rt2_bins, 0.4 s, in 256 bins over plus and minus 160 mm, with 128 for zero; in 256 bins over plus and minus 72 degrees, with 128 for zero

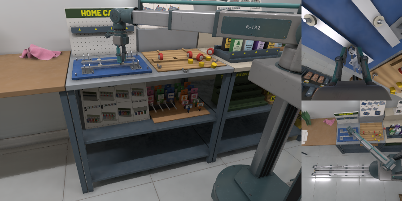R 621 -574 859, 0 0 -100, -72 -70 0, 28. Base. Camera 744 518 1202, -23 -84 -49, -97 25 1

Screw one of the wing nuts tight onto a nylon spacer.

0 128 128 131 128 128 128 175 128 128 128
